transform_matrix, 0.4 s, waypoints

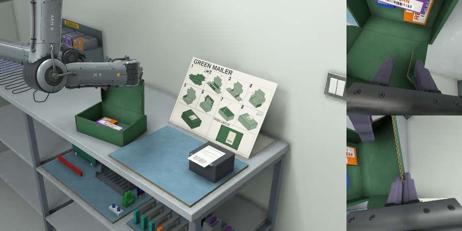R 406 -179 1103, 69 55 -47, 54 3 84, 6. L 372 -40 1039, 62 -15 -77, 6 99 -15, 45. Base. Camera -709 -1158 1701, 73 51 -47, 57 -82 1
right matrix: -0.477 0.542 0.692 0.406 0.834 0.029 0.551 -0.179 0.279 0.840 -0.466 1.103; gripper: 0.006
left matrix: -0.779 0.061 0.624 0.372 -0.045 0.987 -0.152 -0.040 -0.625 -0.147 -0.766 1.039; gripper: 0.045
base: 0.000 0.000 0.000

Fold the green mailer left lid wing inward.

right matrix: -0.475 0.542 0.693 0.407 0.835 0.027 0.550 -0.178 0.279 0.840 -0.466 1.103; gripper: 0.040
left matrix: -0.777 0.037 0.628 0.364 -0.047 0.992 -0.117 -0.022 -0.627 -0.120 -0.770 1.038
